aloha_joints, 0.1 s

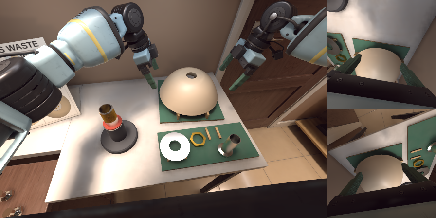R joints 115 50 -84 80 -76 85 -57, 582 -298 144, 2 32 -95, -100 6 0, 110. L joints 113 3 -77 47 94 -86 127, 629 -19 137, -4 -32 -95, 99 -12 0, 110. Torso joints 411. Base. Head -6 52. Camera 187 -9 480, 62 -6 -78, -10 -99 0
[1.973, 0.045, -1.342, 0.824, 1.640, -1.499, 2.220, 1.00, 2.015, 0.879, -1.462, 1.398, -1.318, 1.488, -0.994, 1.00, 0.411, 0.000, 0.000, 0.000, -0.103, 0.901]

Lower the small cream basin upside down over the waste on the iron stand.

[1.933, 0.042, -1.345, 0.818, 1.619, -1.465, 2.199, 1.00, 1.960, 0.910, -1.468, 1.433, -1.350, 1.390, -0.881, 1.00, 0.411, 0.000, 0.000, 0.000, -0.105, 0.898]
